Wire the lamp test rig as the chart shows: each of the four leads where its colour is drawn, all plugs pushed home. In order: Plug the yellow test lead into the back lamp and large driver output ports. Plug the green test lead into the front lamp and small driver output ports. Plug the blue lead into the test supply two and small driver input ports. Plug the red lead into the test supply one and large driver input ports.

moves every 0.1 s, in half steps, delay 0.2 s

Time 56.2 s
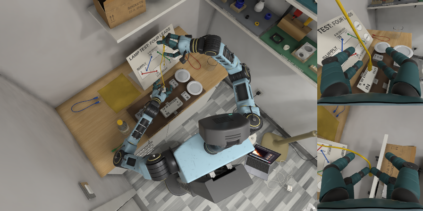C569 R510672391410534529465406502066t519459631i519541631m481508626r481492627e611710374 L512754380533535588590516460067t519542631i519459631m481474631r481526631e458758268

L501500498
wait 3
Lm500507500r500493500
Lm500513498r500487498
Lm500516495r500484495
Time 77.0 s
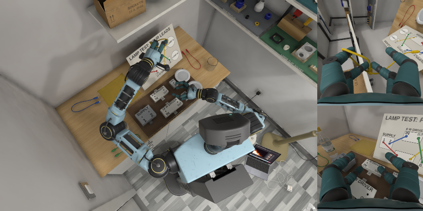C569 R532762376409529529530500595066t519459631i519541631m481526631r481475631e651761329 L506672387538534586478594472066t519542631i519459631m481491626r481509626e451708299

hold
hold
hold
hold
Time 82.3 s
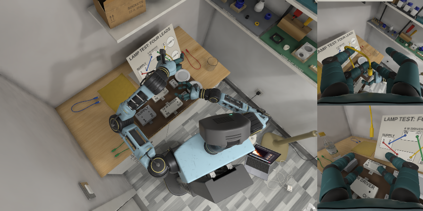C569 R536760375407526528530506595066t519459631i519541631m481526631r481475631e655758327 L521675374536545581592470476066t519542631i519459631m481491626r481509626e460711309

L503502492491492485500
R500500497501500498500
hold
hold
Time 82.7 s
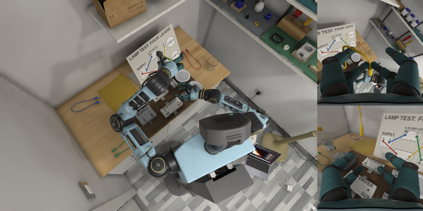C569 R536762374409528529530501595066t519459631i519541631m481526631r481475631e655758326 L522677372535547581586450492066t519542631i519459631m481491626r481509626e461711310

hold
hold
hold
hold
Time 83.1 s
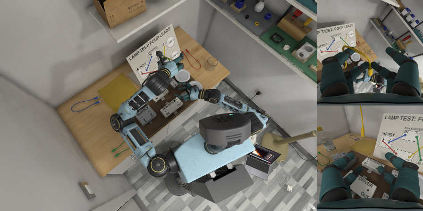C569 R536762375409528529530500595066t519459631i519541631m481526631r481475631e655758326 L522677373536548580586450492066t519542631i519459631m481491626r481509626e461711310

hold
hold
hold
hold
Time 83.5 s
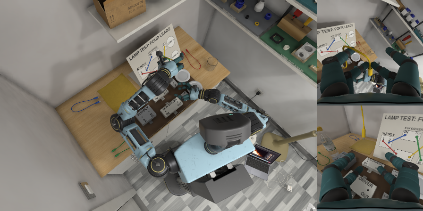C569 R536762375409528529530500595066t519459631i519541631m481526631r481475631e655758326 L522677373536548580586450492066t519542631i519459631m481491626r481509626e461711310

hold
hold
hold
L500498497501498498500
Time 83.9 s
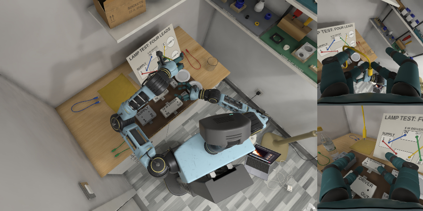C569 R536762375409528529530500595066t519459631i519541631m481526631r481475631e655758326 L522677373536548580586450492066t519542631i519459631m481491626r481509626e461711310

hold
hold
hold
hold
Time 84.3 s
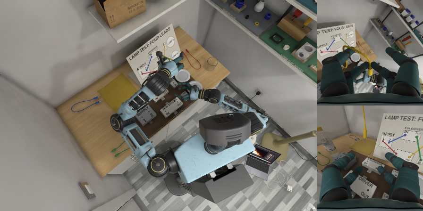C569 R536762375409528529530500595066t519459631i519541631m481526631r481475631e655758326 L522676373535547581586449492066t519542631i519459631m481491626r481509626e461712310

hold
hold
hold
hold
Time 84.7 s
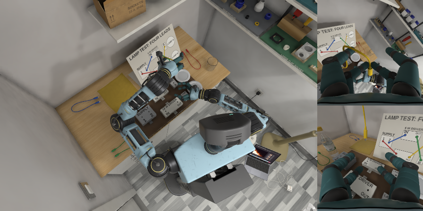C569 R536762375409528529530500595066t519459631i519541631m481526631r481475631e655758326 L522676373535547581586449492066t519542631i519459631m481491626r481509626e461712310

R500498497
R497490498
R490478497
R478458498
R467442500499500502500e457524532
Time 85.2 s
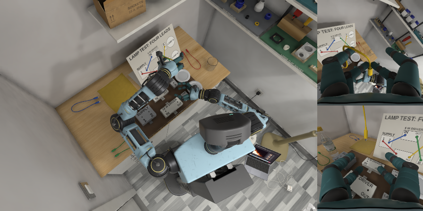C569 R536761375409528529530500595066t519459631i519541631m481526631r481475631e655758327 L522676373535547581586449492066t519542631i519459631m481491626r481509626e461712310

R456434501499500504500 L498500496
R448436505497500508500
R438446507497498508500
R430458511495498506500
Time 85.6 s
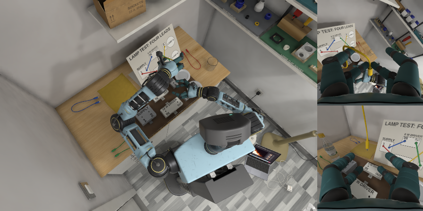C569 R531753375408528529530501595066t519459631i519541631m481526631r481475631e648762331 L522677373535547581586449492066t519542631i519459631m481491626r481509626e461712310

R426478513496500505500
R425492514
R440504511500500503500
R458506508
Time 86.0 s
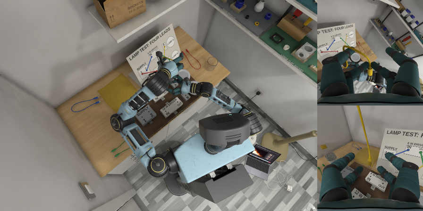C569 R519745377407525528530505595066t519459631i519541631m481526631r481475631e633767338 L522677373535547581586449492066t519542631i519459631m481491626r481509626e461712310

hold
R494502501
hold
hold
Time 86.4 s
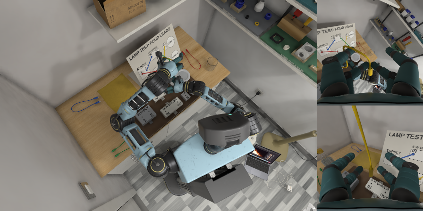C569 R510746380407524528530505595066t519459631i519541631m481526631r481475631e624768339 L522677372535547581586449492066t519542631i519459631m481491626r481509626e461712310

hold
R496502499498500493500
R492504501495500483500
R485506503494498472500
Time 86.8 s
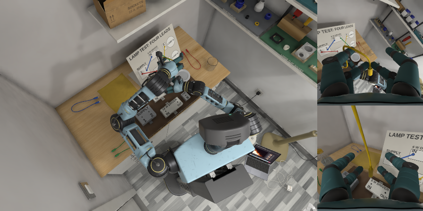C569 R510746380407524528530505595066t519459631i519541631m481526631r481475631e624768339 L522677372535547581586449492066t519542631i519459631m481491626r481509626e461712310

R482508504492498465500
R482508504493498467500
R485506503494500472500
R490504500496500482500
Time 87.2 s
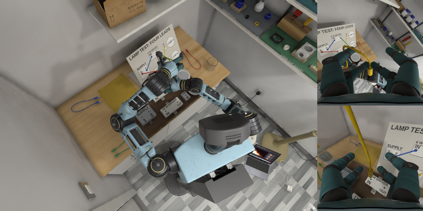C569 R507748381412540526530504595066t519459631i519541631m481526631r481475631e619765345 L522677373535547581586449492066t519542631i519459631m481491626r481509626e461712310

hold
hold
R502498497
hold
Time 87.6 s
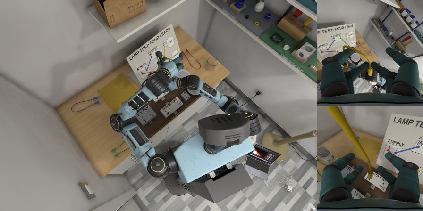C569 R505749381417550525530503595066t519459631i519541631m481526631r481475631e613762349 L522677372535547581586449492066t519542631i519459631m481491626r481509626e461712310

R502496497
R505490497
R511484496
R508486496
R505492497 L502498497
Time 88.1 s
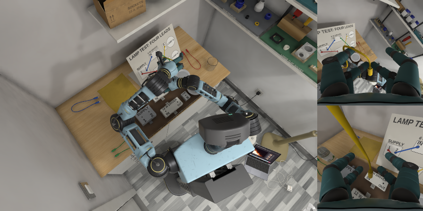C569 R506748381417550525530503595066t519459631i519541631m481526631r481475631e613762349 L522677372535547581586449492066t519542631i519459631m481491626r481509626e461712310

hold
hold
hold
Rm500492501r500508501
Rm500484496r500516496
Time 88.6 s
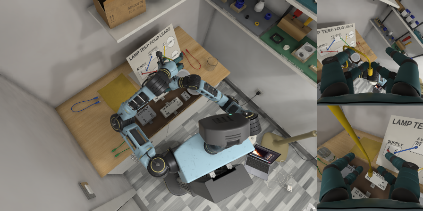C569 R507746381417550525530503595066t519459631i519541631m481526631r481475631e614762350 L522677372535547581586449492066t519542631i519459631m481491626r481509626e461712310

Rm500484495r500516495
Rm500484494r500516494
Rm500485493r500515493
Rm500485493r500515493
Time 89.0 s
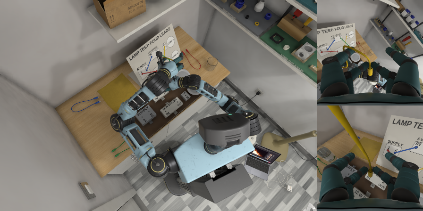C569 R507746381417550525530503595066t519459631i519541631m481512628r481489628e614762350 L522676372535547581586449492066t519542631i519459631m481491626r481509626e461712310

Rm500486492r500515492
hold
hold
R506498502502498501500 L499510494502504501500
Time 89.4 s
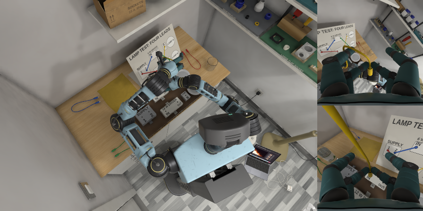C569 R507746381417550525530503595066t519459631i519541631m481509627r481491627e614762350 L522677372535547581586449492066t519542631i519459631m481491626r481509626e461712310

R514500508m500486493 L496524489503510502500
R526504518500496503500 L491552485505522504500
R536510526501494506500 L489576481509534505500
R541516535502492507500 L492596481516544502500
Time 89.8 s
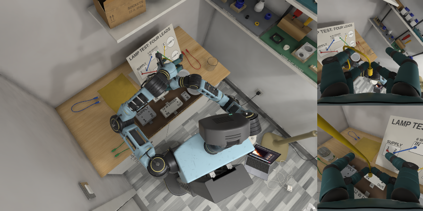C569 R508747382416549524529503596066t519459631i519541631m481509627r481491627e615762350 L521679372538546580586450488066t519542631i519459631m481491626r481509626e460714309

R545522540502490507500 L498606483523546500500
R545526543502490507500 L504610485532542498500
R543530542501490508500 L510612487537536496500
R539532538503490510500 L516614490542526495500
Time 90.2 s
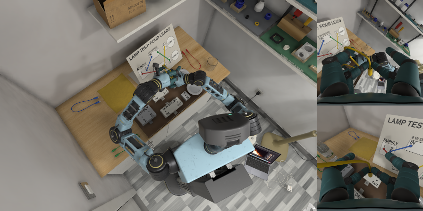C569 R515750388413546520524503597066t519459631i519541631m481509627r481491627e623762349 L520696369557539573580454462066t519542631i519459631m481491626r481508626e456732299

R535532536504490508500 L518614494542514495500
R534534535504490508500 L522616495542500498500
R529534534502490507500 L525616497540490501500
R526536531502492507500 L528616500535482505500
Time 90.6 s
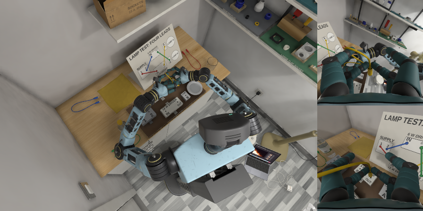C569 R522755395410541515517503598066t519459631i519541631m481509627r481491627e630761347 L523716368568518571572465440066t519542631i519459631m481491626r481508626e459755280

R525536530502492507500 L530614501528476510500
R523536529502492507500 L532612502523472513500
R522538527502492507500 L535610505518470516500
R520540526502492507500 L535608507512470520500
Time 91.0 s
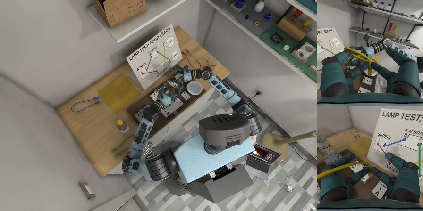C569 R527762401407536510511502599066t519459631i519541631m481509627r481491627e632761346 L528737368559505581580480443066t519542631i519459631m481491626r481508626e468767262

R517542526502492507500 L534610509507472521500
R516546525502492507500 L533610510502476520500
R513550523501492506500 L530608511501480518500
R508552519502492504500 L526604513500484513500
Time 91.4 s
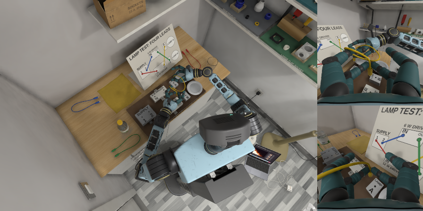C569 R530769407405532505506501600066t519459631i519541631m481509627r481491627e631763345 L533757370543504590590494457066t519542631i519459631m481491626r481508626e484775252

R502550514502494504500 L521596512499490507500
R497540508 L515574507
R496528502 L508550503
R496514499 L503524500
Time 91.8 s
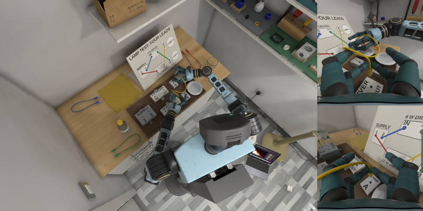C569 R532779410404529501501501600066t519459631i519541631m481509627r481491627e626764345 L538775373535506593594501465066t519542631i519459631m481491626r481508626e497777248

L501510498
hold
hold
hold
